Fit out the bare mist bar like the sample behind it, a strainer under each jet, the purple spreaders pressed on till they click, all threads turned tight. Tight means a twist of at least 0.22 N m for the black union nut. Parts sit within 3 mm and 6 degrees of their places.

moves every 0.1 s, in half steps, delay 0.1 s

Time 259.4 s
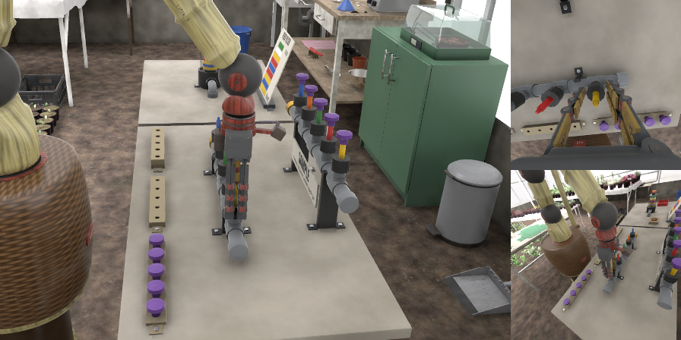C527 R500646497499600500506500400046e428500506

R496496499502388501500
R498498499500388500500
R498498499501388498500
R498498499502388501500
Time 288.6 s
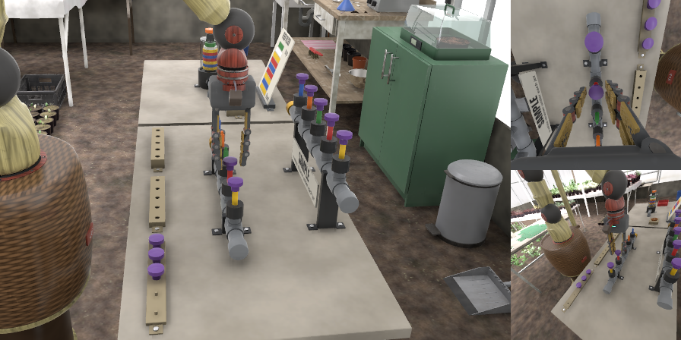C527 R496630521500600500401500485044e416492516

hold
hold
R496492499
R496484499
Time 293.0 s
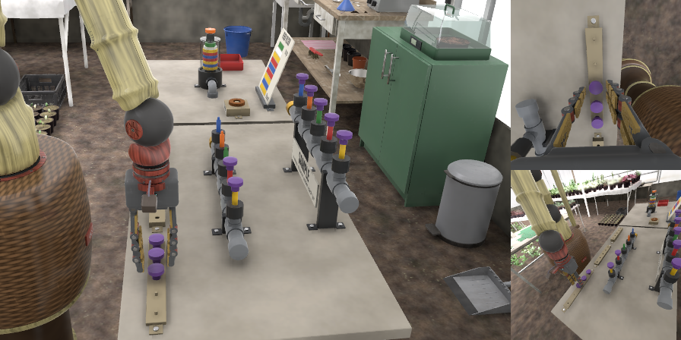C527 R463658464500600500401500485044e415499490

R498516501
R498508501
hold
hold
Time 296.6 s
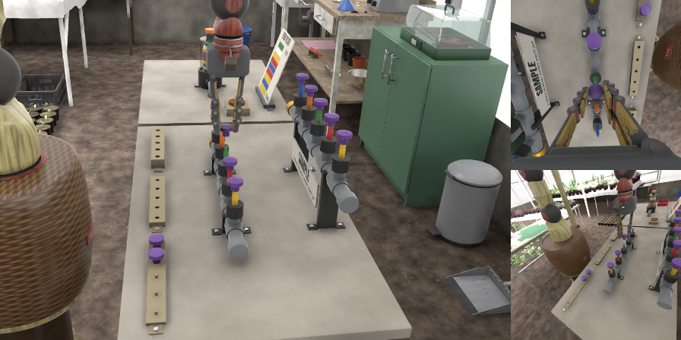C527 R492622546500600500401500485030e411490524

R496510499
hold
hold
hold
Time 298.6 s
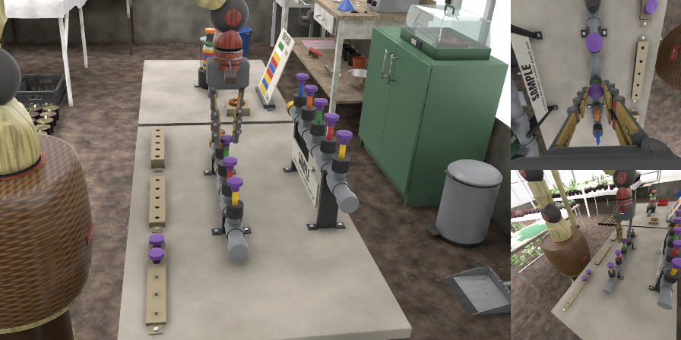C527 R492628545500600500401500485030e413491524

R499506498
R497508497
R497508497
R497510497
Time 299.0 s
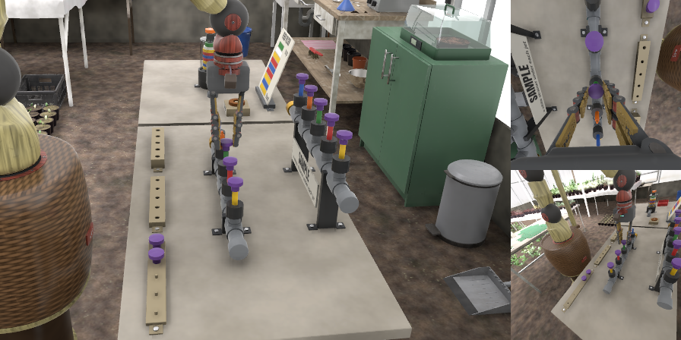C527 R492630545500600500401500485030e415492524

R497514497
R495520497
R495524497
R495524497
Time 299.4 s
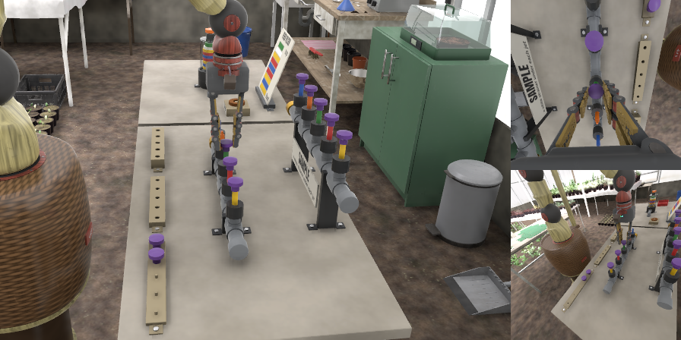C527 R492630545501600500401501485030e415493524

hold
hold
R495508497
R497494497
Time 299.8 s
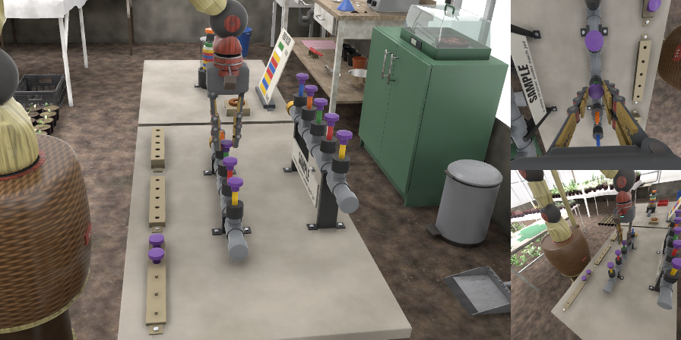C527 R492630545501600500401501485030e416493525

R497492497
hold
hold
hold
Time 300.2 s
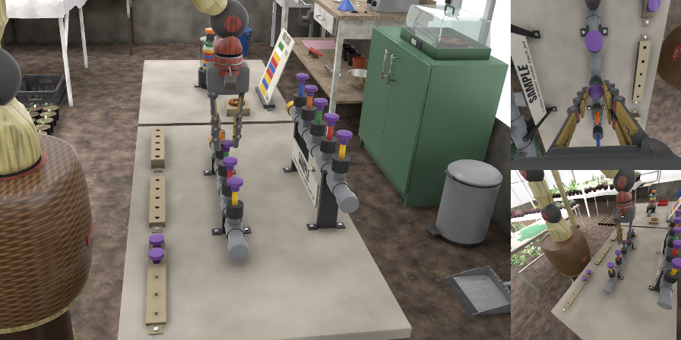C527 R492630545500600500401500485030e415492524

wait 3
R497492497500500500514
R497494497
hold
hold
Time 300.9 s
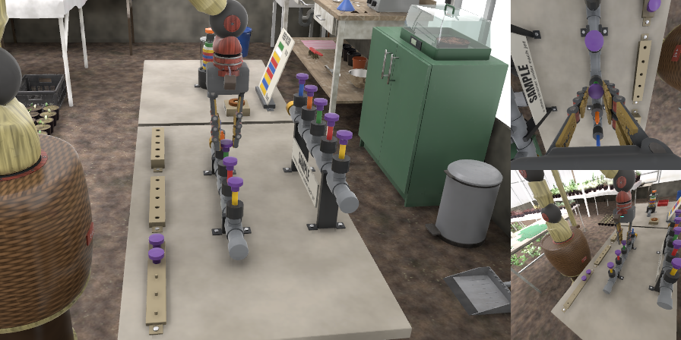C527 R492630545501600500401501485031e414492524

R499498498
hold
hold
hold
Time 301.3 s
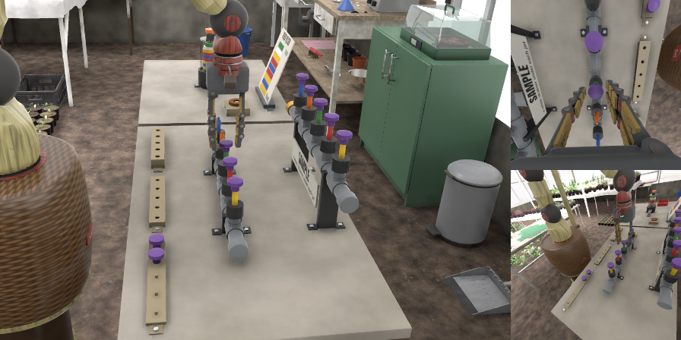C527 R492630545500600500401500485044e415492524

hold
R497490497
R497484497
R499476498
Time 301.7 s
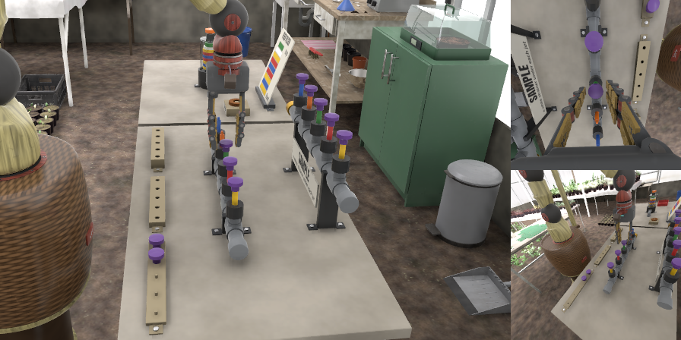C527 R492629545500600500401500485044e414492524

R499470498
R497460495
R493454488
R481454462
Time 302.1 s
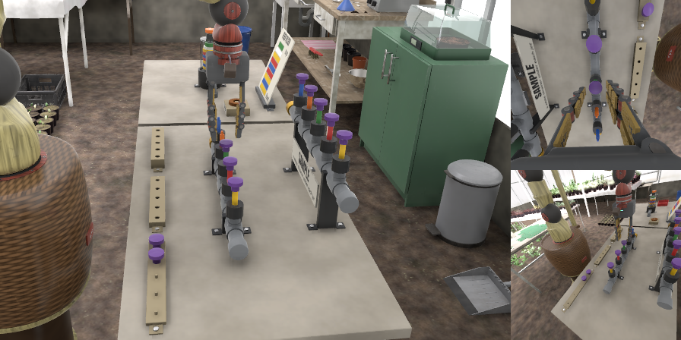C527 R492623544501600500401501485044e411490523

R468462435
R460486417
R455514407
R454534403
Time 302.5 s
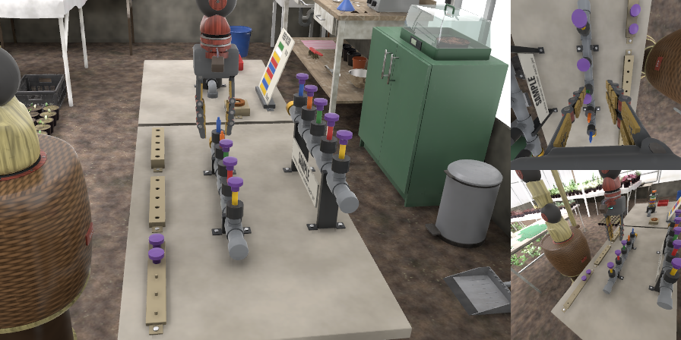C527 R485618530501600501401501485044e402486518

R454538403
R453538405
R453536405
R453536405
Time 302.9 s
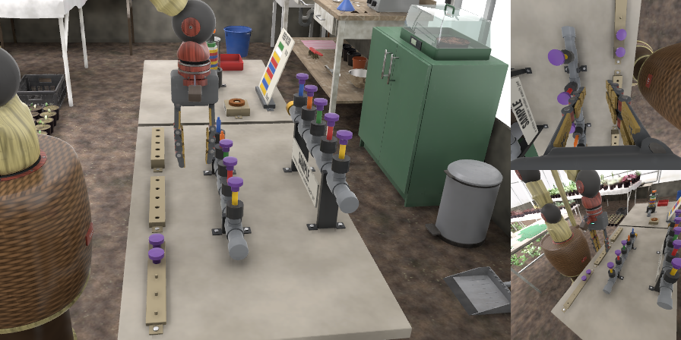C527 R476626509500600501401501485044e398486513

R453536405
R453542405
R456546409
R463556424
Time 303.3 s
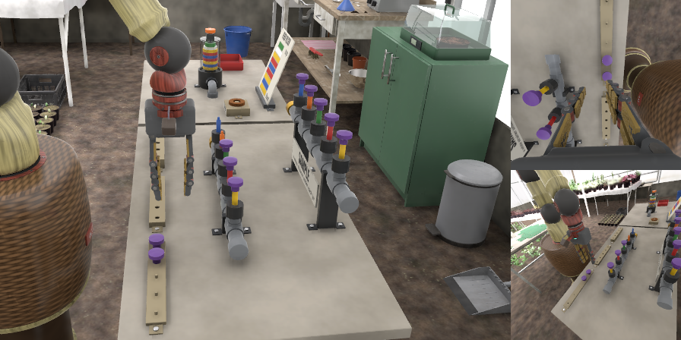C527 R467635489501600501401501485044e398488507

R471564440
R479564461
R485558477
R490548489
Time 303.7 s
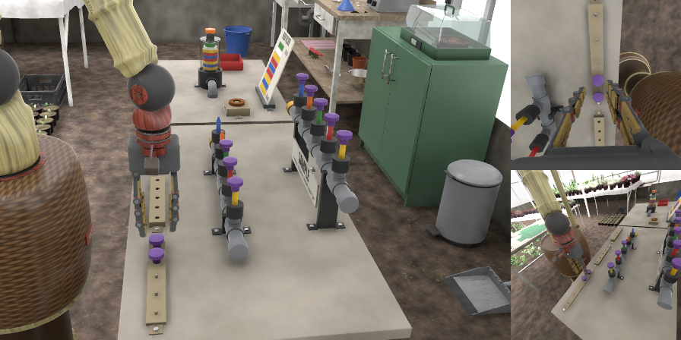C527 R462648477500600501401500485044e405492500

R495536495
R498520499
R500508500
hold
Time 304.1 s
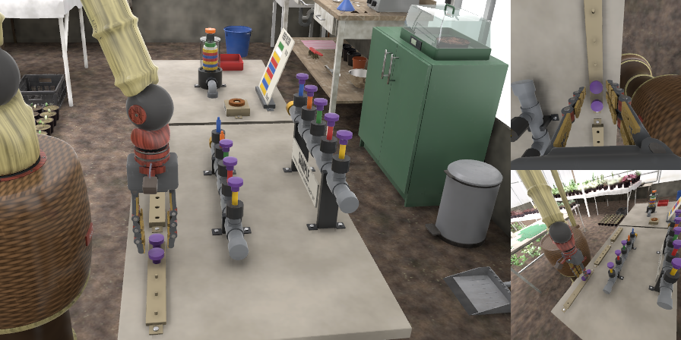C527 R461655476500600500401500485044e411496497

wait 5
R498498501
hold
R497498503
hold
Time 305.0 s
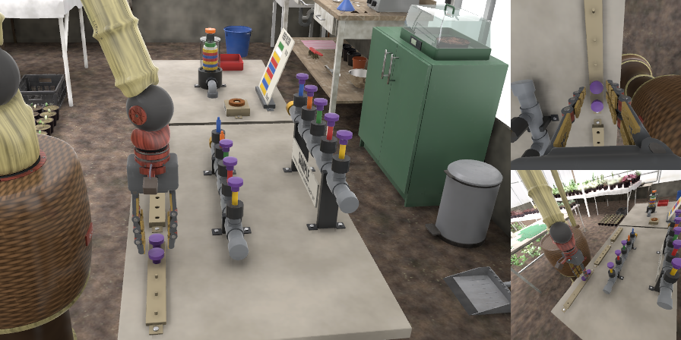C527 R461656476500600500401500485044e411497497

hold
hold
R498508499
R498520499
R498524501
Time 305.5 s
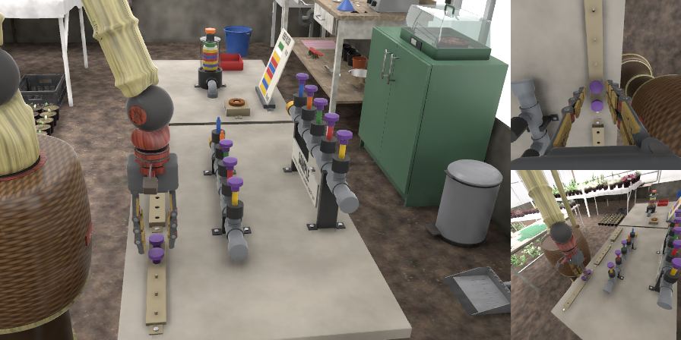C527 R461657477500600500401500485044e412497497

R498522501500500500477
R498514501
R498508499
hold
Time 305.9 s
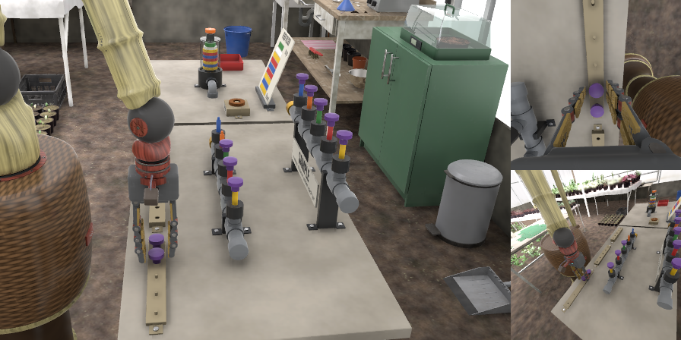C527 R461662477500600500401500485044e416500495

hold
hold
hold
R498492501
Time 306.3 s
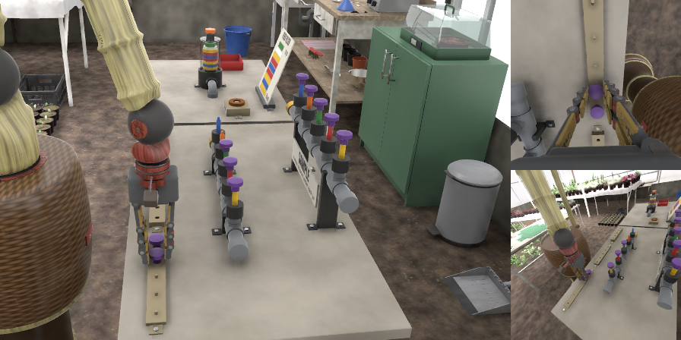C527 R461662477500600500401500485030e416500495

R498486501
R498480501
R498476501
R501464504
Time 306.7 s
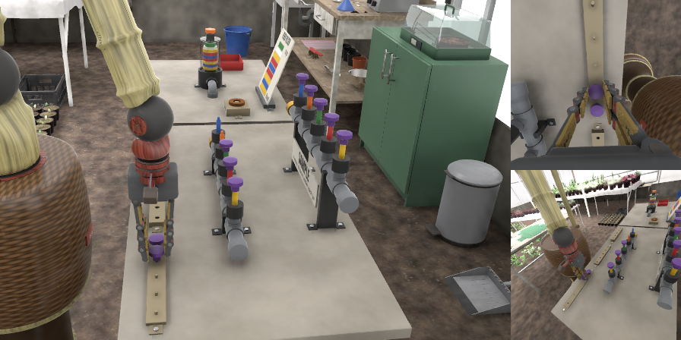C527 R461660477500600500401500485030e415499496

R503454513
R509444536
R517438559
R522442579
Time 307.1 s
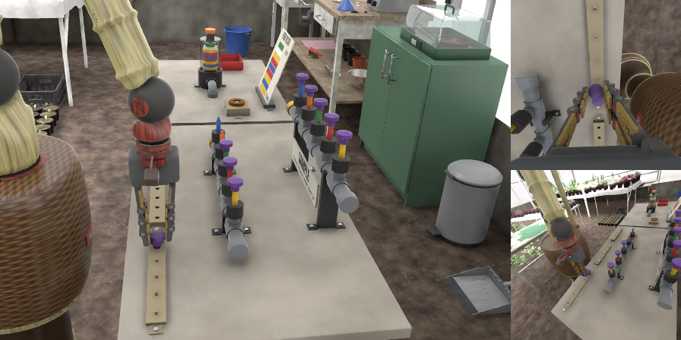C527 R462651480500600500401500485030e408494500

R526450590
R528454595
R528454595
R528456595
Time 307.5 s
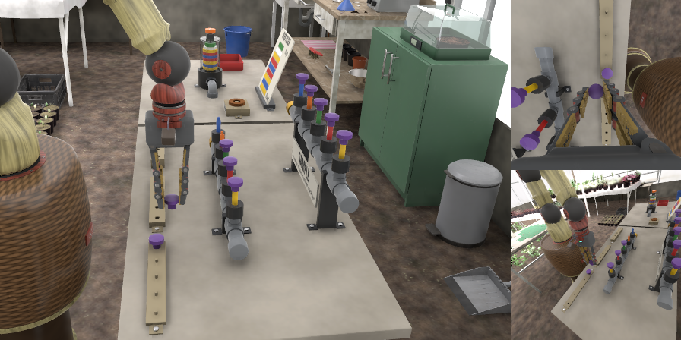C527 R467640499500600499401500485030e402490509

R528456595
R528456597
R528456595
R528456595
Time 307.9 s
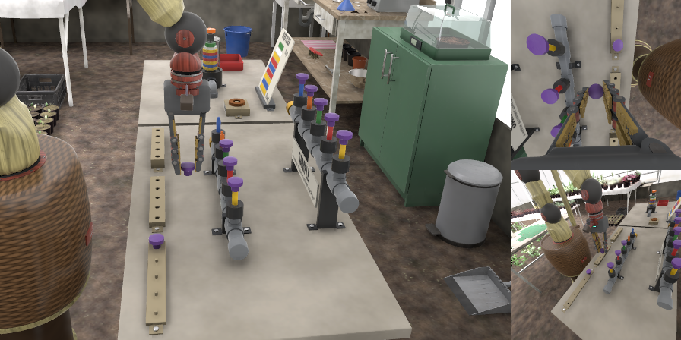C527 R474631519500600499401500485030e400487515

R528456595
R528456595
R528458595
R530456595502500501500
